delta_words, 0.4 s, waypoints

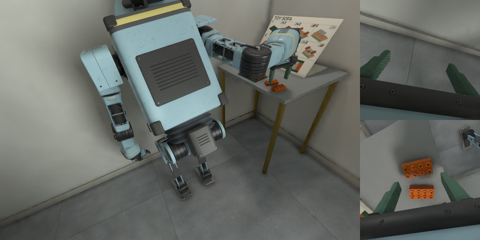R 452 469 805, -1 100 1, -98 -1 -21, 78. L -497 1015 840, -1 84 54, 91 -22 35, 110. Base. Camera 1251, -11 63 77, 98 18 0

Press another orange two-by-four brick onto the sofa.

R right 2 down 17 near 11 cw 1 L right 0 B500500500
